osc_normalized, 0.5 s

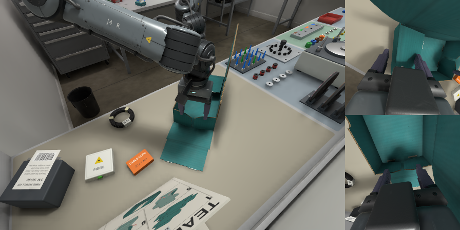R 351 -117 86, 1 0 -100, 79 61 1, 72. L 216 58 73, 42 4 -90, 56 -80 22, 72. Camera 634 -366 496, -57 33 -75, 55 83 -5

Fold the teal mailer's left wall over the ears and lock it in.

[0.000, 0.000, 0.000, 0.000, 0.000, 0.000, -0.53, 0.004, -0.006, -0.006, 0.024, -0.002, 0.002, -0.13]
